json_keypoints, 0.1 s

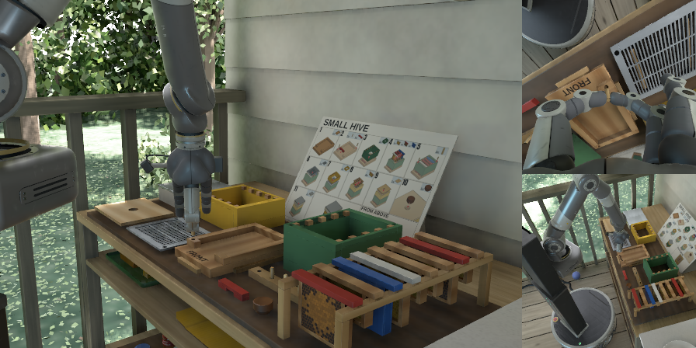R 458 -140 77, 8 4 -100, 91 41 8, 3, tips 0 -16 157, 30 95 176, 0 10 159, -30 104 173. Base. Camera -542 -611 445, 93 30 -23, 30 -95 0
{"arm": {"points": [449.3, -144.3, 196.2, 448.1, -144.6, 75.7, 468.7, -135.3, 77.6], "thumb": [0.0, -15.6, 157.1], "index": [30.3, 95.1, 176.3], "middle": [0.0, 10.5, 159.2], "ring": [-30.3, 104.1, 172.8]}, "base": [0.0, 0.0, 0.000]}

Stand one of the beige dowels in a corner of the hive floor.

{"arm": {"points": [449.1, -144.4, 193.1, 449.4, -144.0, 72.7, 467.5, -135.8, 74.4], "thumb": [0.0, -10.2, 154.4], "index": [30.3, 95.0, 176.4], "middle": [0.0, 2.0, 155.3], "ring": [-30.3, 107.8, 170.3]}, "base": [0.2, 0.0, 0.000]}
